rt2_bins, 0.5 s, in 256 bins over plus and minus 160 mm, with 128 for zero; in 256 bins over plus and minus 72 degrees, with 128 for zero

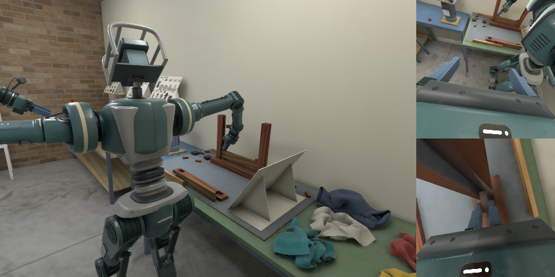R 205 -725 142, 50 -2 -86, -5 -100 0, 15. L 362 258 446, -3 -86 -51, -100 4 -1, 110. Base. Camera -813 390 620, 71 -66 -26, -67 -74 3

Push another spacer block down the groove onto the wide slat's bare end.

0 131 125 126 128 128 133 255 128 128 128 128 128 128 0 128 128 128
